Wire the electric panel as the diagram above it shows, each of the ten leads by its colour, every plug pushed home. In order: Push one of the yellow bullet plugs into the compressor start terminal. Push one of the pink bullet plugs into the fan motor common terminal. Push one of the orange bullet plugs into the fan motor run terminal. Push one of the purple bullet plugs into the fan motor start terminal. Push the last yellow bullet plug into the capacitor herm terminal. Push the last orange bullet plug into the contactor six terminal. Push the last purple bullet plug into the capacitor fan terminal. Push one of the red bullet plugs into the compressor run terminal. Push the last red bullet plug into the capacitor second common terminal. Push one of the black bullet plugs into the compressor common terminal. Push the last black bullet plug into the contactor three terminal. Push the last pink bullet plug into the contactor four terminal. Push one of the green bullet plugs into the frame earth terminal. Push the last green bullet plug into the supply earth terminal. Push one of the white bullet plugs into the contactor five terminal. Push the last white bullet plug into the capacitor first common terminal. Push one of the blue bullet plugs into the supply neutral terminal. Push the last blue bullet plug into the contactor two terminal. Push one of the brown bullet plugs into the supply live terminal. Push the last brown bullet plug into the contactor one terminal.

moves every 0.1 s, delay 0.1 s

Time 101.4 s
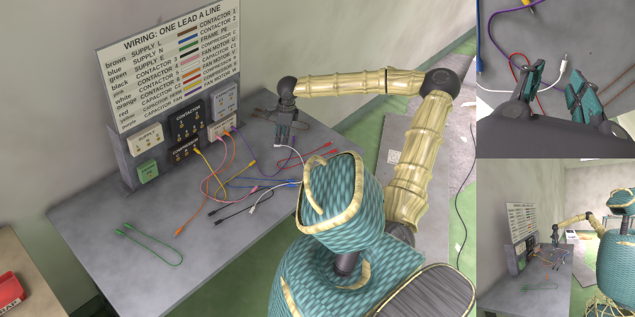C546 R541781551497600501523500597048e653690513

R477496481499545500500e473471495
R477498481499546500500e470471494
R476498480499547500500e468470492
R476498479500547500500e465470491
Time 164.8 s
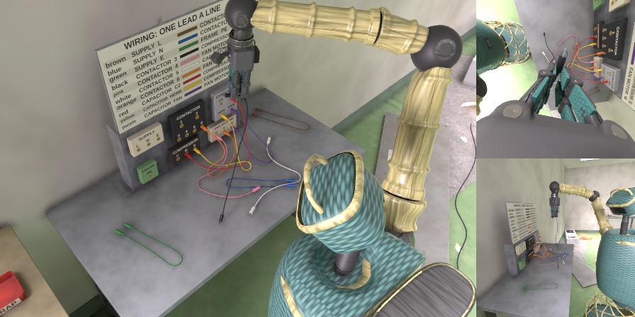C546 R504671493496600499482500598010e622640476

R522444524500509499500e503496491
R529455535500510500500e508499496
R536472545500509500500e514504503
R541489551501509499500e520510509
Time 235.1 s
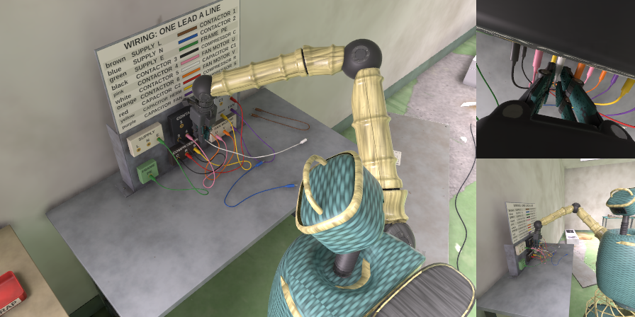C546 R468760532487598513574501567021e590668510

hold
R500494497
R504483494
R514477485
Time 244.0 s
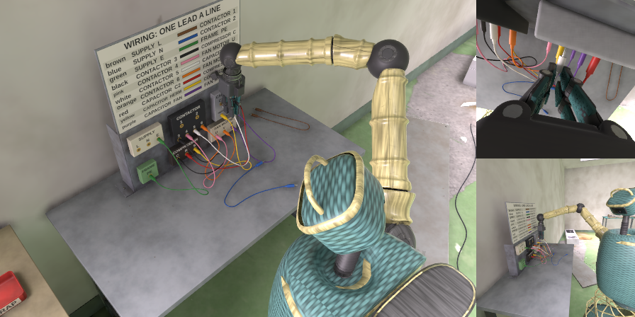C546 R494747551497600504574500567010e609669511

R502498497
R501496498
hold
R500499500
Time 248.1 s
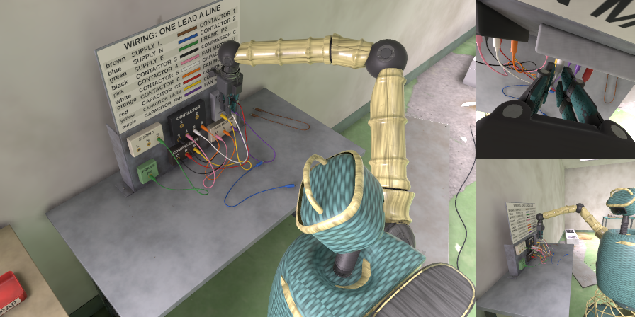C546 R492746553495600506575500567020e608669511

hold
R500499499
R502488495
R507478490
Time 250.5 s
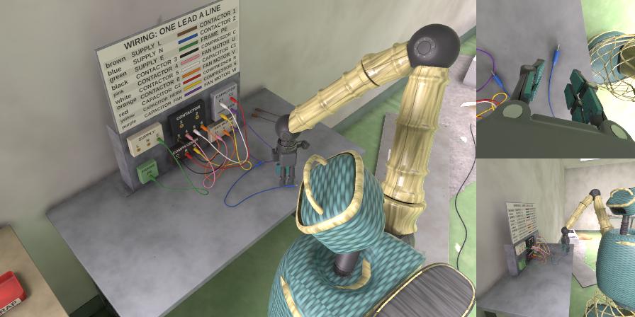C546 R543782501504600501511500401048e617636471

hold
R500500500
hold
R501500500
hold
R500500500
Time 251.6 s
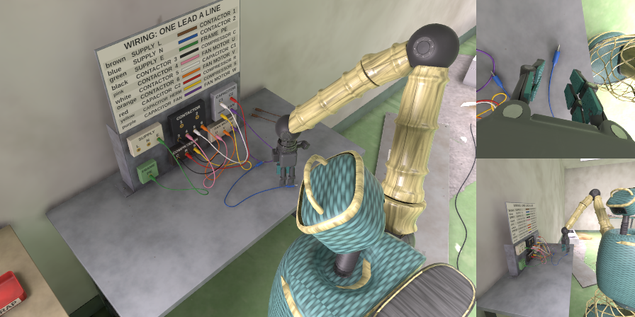C546 R543785501503600501511500401038e611636471

R501523502500501500500e463498499
R501519501e469500500
R501515500e477500500
R500509499e483500499
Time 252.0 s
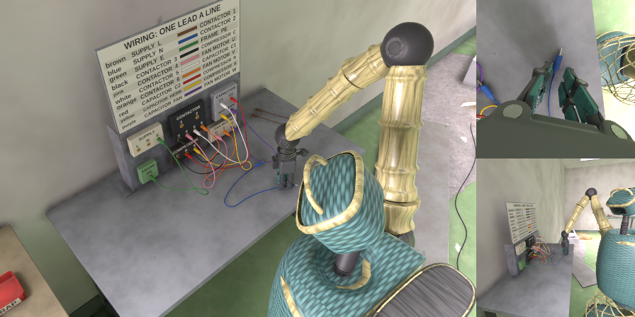C546 R544794502504600500510500401023e598635472

R499505500e487499497
R499502500e492499497
Re497500499
hold
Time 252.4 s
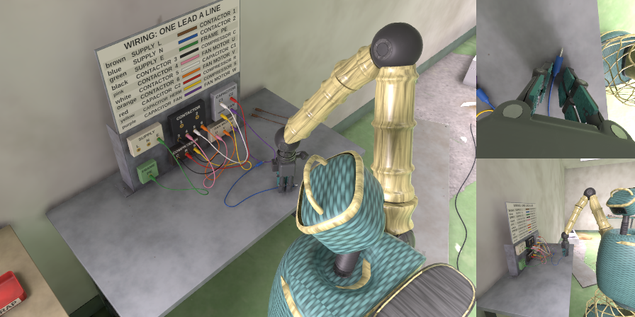C546 R544796502503600501510500401023e595635471

hold
R499501500500500500490
R499501500500500500490
R499501500500500500490
R500500499500500500486
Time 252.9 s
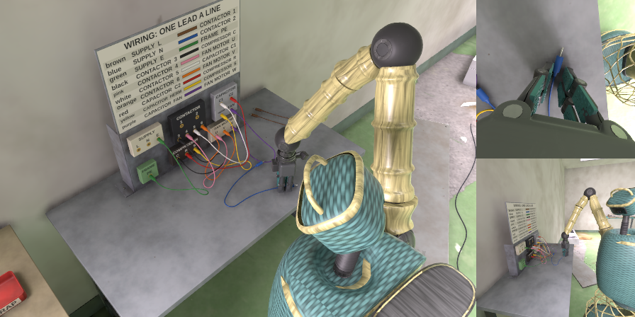C546 R544796502503600501510500400013e595635471

hold
R501500500
R500493500
R500482500
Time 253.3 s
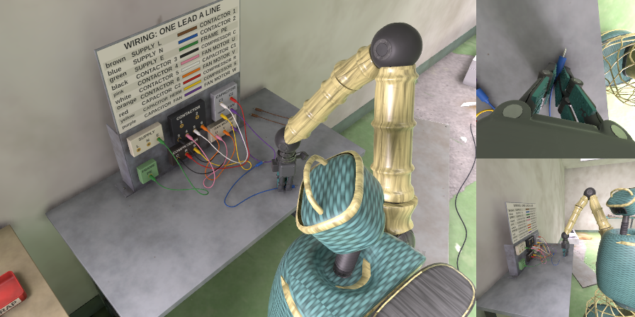C546 R544796502503600501510500400010e596635470

R498466500500498500500
R494451499500495499500e541490480
R492451499499493499500e539493482
R493464499499494500500e526496488
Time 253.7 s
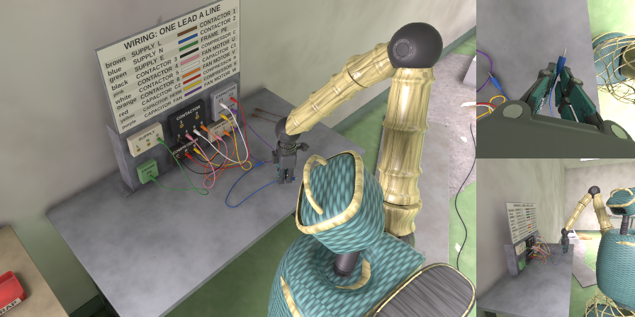C546 R542779502503600501515501401010e610631461

R493475499499495500500e522500496
R495478499500495500500e532508511
R496477500500496500500e547520527
R496476501500496500500e547524530
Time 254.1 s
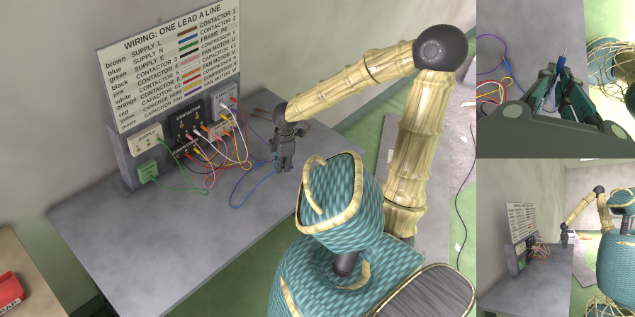C546 R539766501503600501523500403010e624634465

R493467500500494500500e545527529
R488453499500491500500e542527526
R487443498500489500500e532523520
R487439499500488499500e521516513
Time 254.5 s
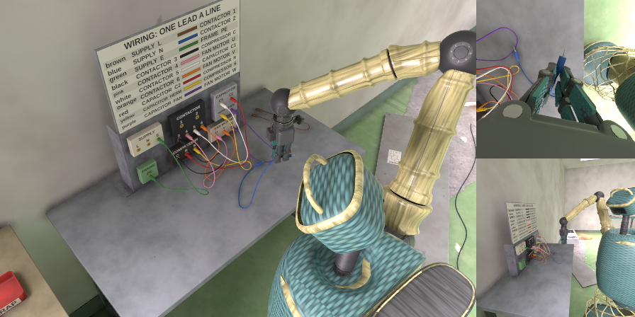C546 R536751501503600502533501406010e642645475

R485437499500488499500e510509507
R484435498499487500500e506514516
R485435497499487500500e504524531
R486437499499488500500e497529539
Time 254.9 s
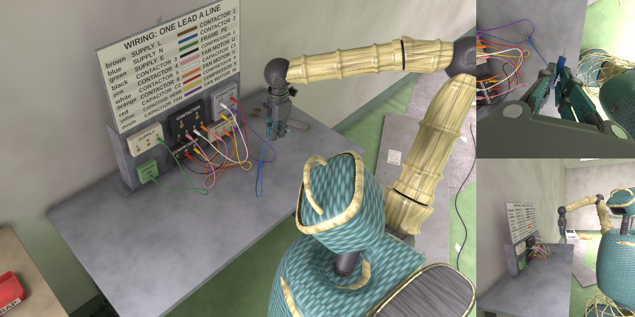C546 R530723500503600502550501413010e646651482

R486437500499488499500e489519530
R485436498500487499500e482500510
R484436496500487500500e479487496
R484435496500487500500e476483491
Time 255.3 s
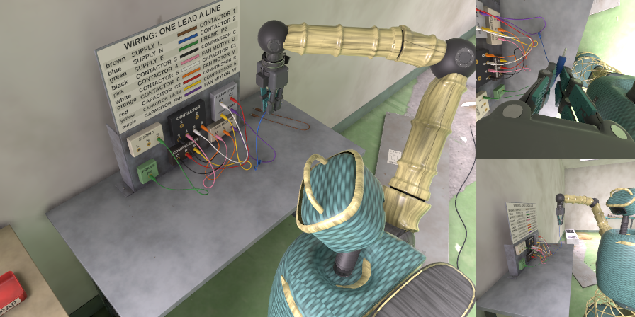C546 R523692500502600502567500426010e641654488

R484436498500487499500e473483490
R484437499500487499500e471483490
R489440502500485500500e474487492
R498444509500483500500
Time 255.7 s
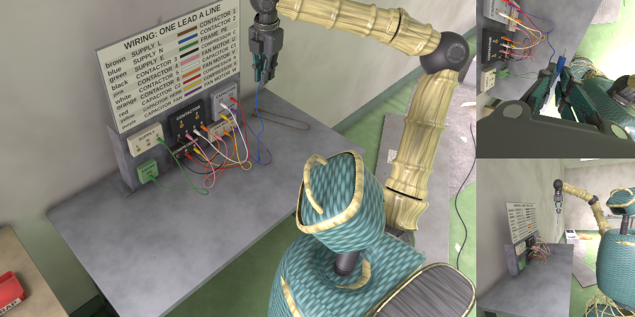C546 R518667500502600502579500438010e630647484

R513469519500483500500
R528506527501484500500
R539532532501486500500
R542540534500487500500
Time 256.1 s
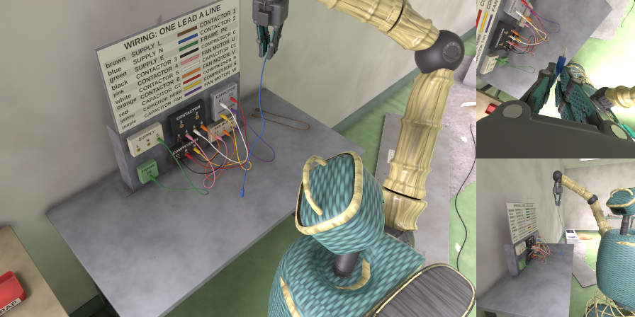C546 R526660509501600504591500459010e637653488

R539540532500487499500e539536522
R537542530500487499500e537539522
R527547526500485499500e530538520
R511552517500482500500e519533519
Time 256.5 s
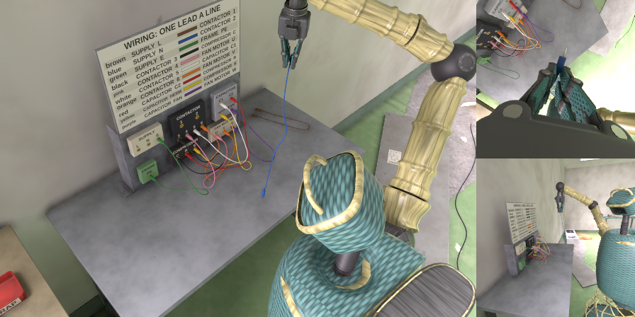C546 R544682524500600503598500481010e653669497

R487550503500481500500e503521517
R465542489500483500500e485506514
R453533479501486500500e471495511
R448527475500487500500e464491509
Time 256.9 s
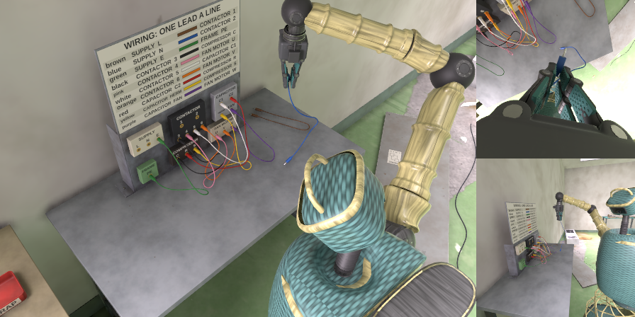C546 R536699523500600503600500504010e649673504

R448525474500488501500e461490508
R447525475500489501500e458490507
R447524475500489501500e456491507
R446524474499488501500e453493507
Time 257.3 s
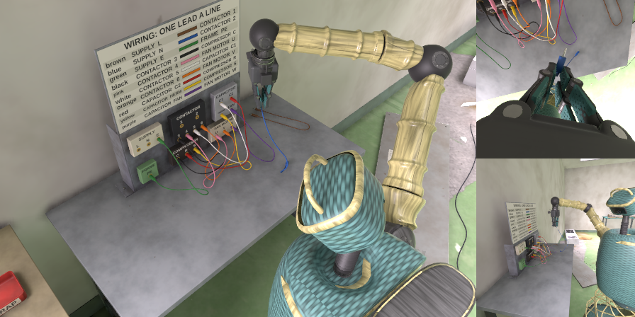C546 R513711513500600504598499522010e630669507

R446524474499488501500e451494506
R447524474500488501500e450496504
R447524474500488501500e449498503
R447524474500489501500e448500502
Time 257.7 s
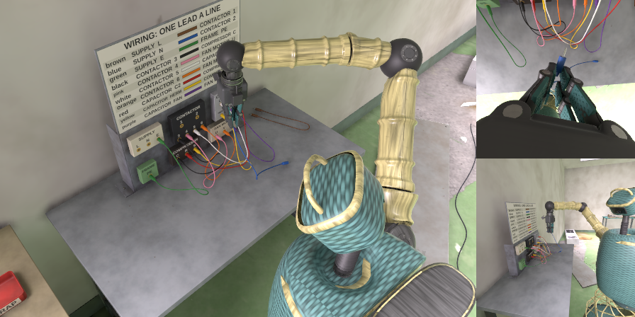C546 R491722502500600504592499540010e608667509

R447525475500489501500e446502501
R447525475500489501500e446504500
R447524474499488501500e445506498
R446524474500488501500e445508496
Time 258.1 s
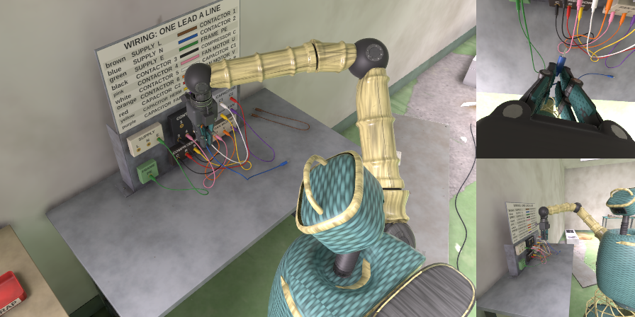C546 R468733492499600503584499555010e584668509

R448523482500490501500e448511496
R452522494500493501500e454514497
R461518506500495501500e465515499
R472513514
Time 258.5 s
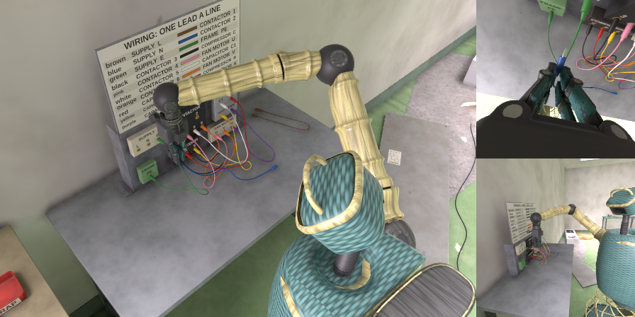C546 R447743486499600503575499566010e564674508

R483506513
R492501507
hold
hold
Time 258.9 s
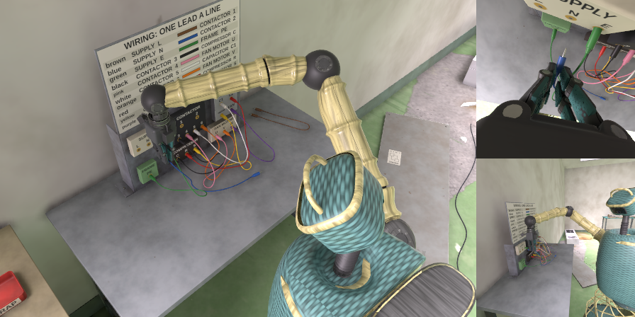C546 R441746491498600503574500567010e560676508

hold
hold
R501500500
R500499500
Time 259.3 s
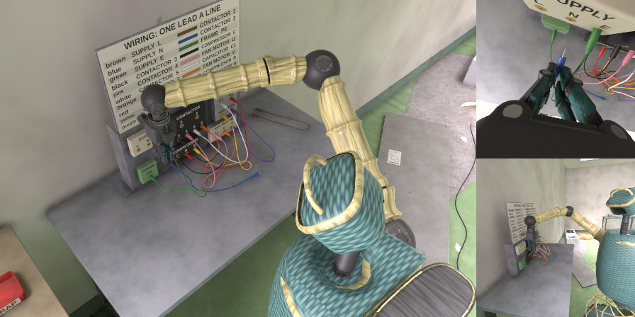C546 R441746491498600503574500567010e561676508

hold
hold
hold
hold
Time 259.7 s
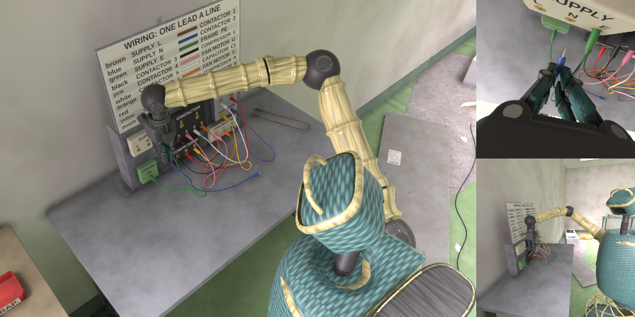C546 R441745491498600503574499567010e561676508

R493501504501500501500
R486503508501500502500
R486503509501500501500e491506501
R491501508501500501500
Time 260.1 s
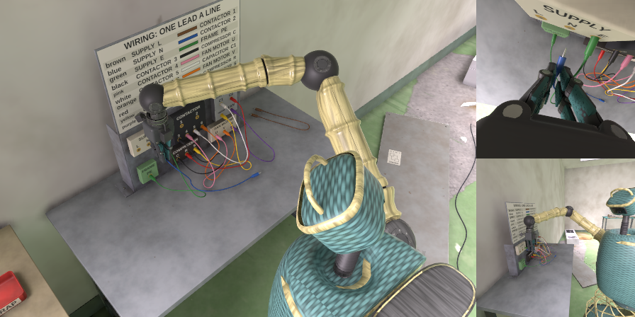C546 R436746494497600504574500567010e557677508

R494500506
R494499505
R493500506
R494500506
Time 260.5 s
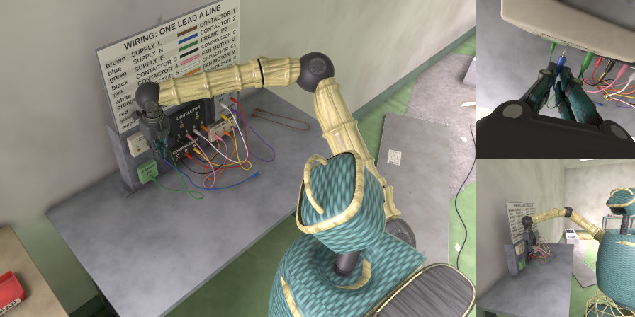C546 R434746496496600504574500567010e555678508

hold
R498500502
hold
hold
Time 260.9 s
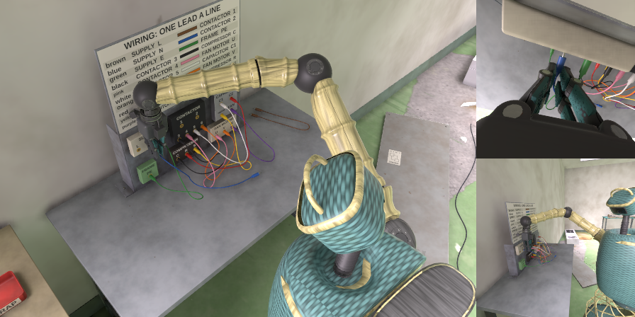C546 R433746497496600504574500567010e555678508

R497499504501500501500
R494499506502500502500
R493498507
R492498508e497504501
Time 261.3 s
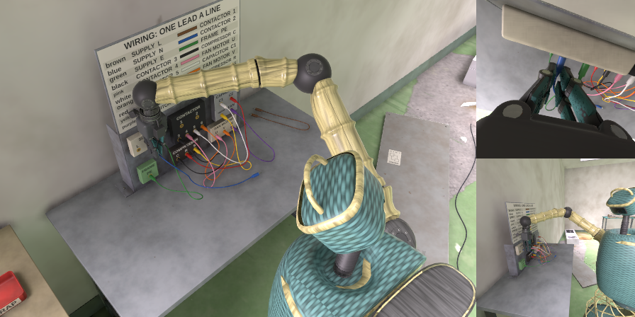C546 R432746498496600505574500567010e554678507

R493499507
hold
hold
hold
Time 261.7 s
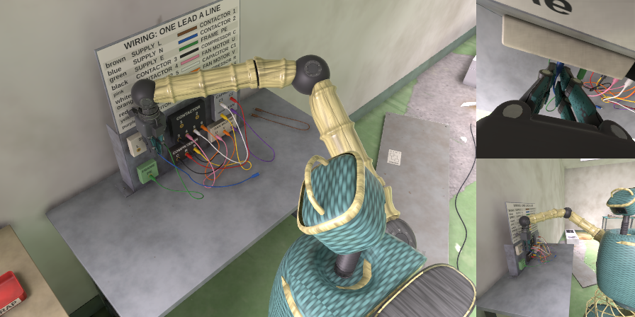C546 R431746499496600505574500567010e553680507

R498500502
R501500499
R501500498
hold
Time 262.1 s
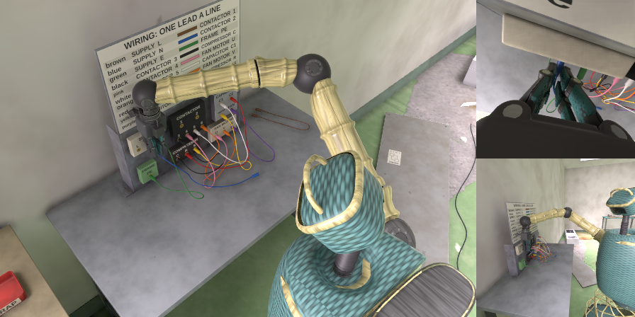C546 R431746499494600506574500567010e554678508

R501499499
hold
R501499499500500500510
hold
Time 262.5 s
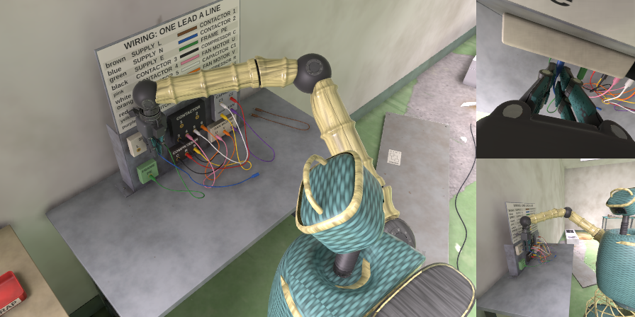C546 R431746499494600506574500567014e555678508

hold
hold
R501498500
R503488496
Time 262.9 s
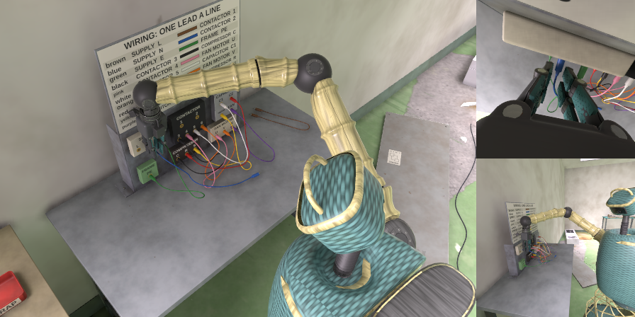C546 R432746499495600506574500567020e555678507

R508478490
R522479477e519485497
R537488468500503500528e530484500
R549502478499515499500e539483502
